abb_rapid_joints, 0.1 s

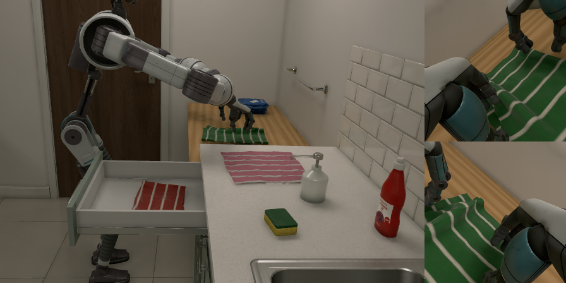R joints 89 44 -94 110 32 -60 75, 706 -81 879, 5 5 -100, 99 14 5, 47, tips 21 24 154, 30 92 155, 6 92 154. L joints 78 50 -79 107 49 -46 34, 698 106 877, 2 -9 -100, -84 54 -7, 48, tips 22 -24 153, 29 -92 155, 6 -93 155. Torso joints 509. Base. Camera 95 -2014 1503, 22 92 -33, 98 -22 5
T_ROB_R: MoveAbsJ [89.5,44.0,-94.0,109.8,32.2,-60.1,75.0], vmax, fine, tool0;
T_ROB_R: g_MoveTo 47.1;
T_ROB_R: Set_thumb [21.2,24.2,153.7];
T_ROB_R: Set_index [30.0,91.8,154.9];
T_ROB_R: Set_middle [5.6,91.8,154.4];
T_ROB_L: MoveAbsJ [77.9,49.7,-78.6,107.3,49.0,-46.1,33.7], vmax, fine, tool0;
T_ROB_L: g_MoveTo 48.0;
T_ROB_L: Set_thumb [21.5,-23.9,153.0];
T_ROB_L: Set_index [29.4,-92.0,154.7];
T_ROB_L: Set_middle [5.7,-92.5,154.7];
Set_torso [508.5];
Set_base [0.0,0.0,0.0];

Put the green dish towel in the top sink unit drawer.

T_ROB_R: MoveAbsJ [88.4,42.5,-94.0,111.8,29.7,-69.5,82.1], vmax, fine, tool0;
T_ROB_R: g_MoveTo 47.5;
T_ROB_R: Set_thumb [21.3,24.5,153.8];
T_ROB_R: Set_index [30.0,91.3,154.8];
T_ROB_R: Set_middle [5.7,92.5,155.2];
T_ROB_L: MoveAbsJ [77.7,46.6,-78.3,106.5,40.8,-53.4,44.6], vmax, fine, tool0;
T_ROB_L: Set_thumb [21.6,-24.5,153.1];
T_ROB_L: Set_index [29.4,-92.1,154.7];
T_ROB_L: Set_middle [5.7,-92.6,154.7];
Set_base [-0.1,0.1,0.0];
